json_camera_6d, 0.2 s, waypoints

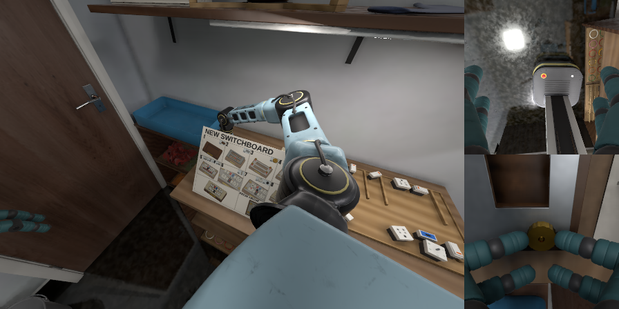R -36 -17 829, -7 67 74, -45 64 -62, 20, tips 18 -18 109, 19 18 108, -19 13 107, -19 -14 107. L -465 190 306, 0 70 72, 58 -58 57, 112, tips 19 66 131, 19 -66 131, -19 -66 131, -19 66 131. Base. Head -54 46. Camera 624, 0 -70 -72
{"right": {"position": [-0.036, -0.017, 0.829], "rotation": [0.889, 0.380, -0.256, -0.452, 0.639, -0.622], "gripper": 0.020, "thumb": [0.018, -0.018, 0.109], "index": [0.019, 0.018, 0.108], "middle": [-0.019, 0.013, 0.107], "ring": [-0.019, -0.014, 0.107]}, "left": {"position": [-0.465, 0.190, 0.306], "rotation": [-0.813, -0.418, 0.406, 0.582, -0.582, 0.567], "gripper": 0.112, "thumb": [0.019, 0.066, 0.131], "index": [0.019, -0.066, 0.131], "middle": [-0.019, -0.066, 0.131], "ring": [-0.019, 0.066, 0.131]}, "base": [0.000, 0.000, 0.000], "head": [-0.949, 0.799]}

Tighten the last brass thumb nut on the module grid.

{"right": {"position": [-0.036, -0.015, 0.832], "rotation": [0.889, 0.382, -0.253, -0.452, 0.639, -0.622], "gripper": 0.003, "thumb": [0.018, -0.007, 0.100], "index": [0.019, 0.001, 0.094], "middle": [-0.019, 0.001, 0.095], "ring": [-0.019, -0.001, 0.095]}, "left": {"position": [-0.466, 0.189, 0.307], "rotation": [-0.813, -0.417, 0.407, 0.582, -0.582, 0.568], "gripper": 0.112, "thumb": [0.019, 0.066, 0.131], "index": [0.019, -0.066, 0.131], "middle": [-0.019, -0.066, 0.131], "ring": [-0.019, 0.066, 0.131]}, "base": [0.000, 0.000, 0.000], "head": [-0.946, 0.799]}
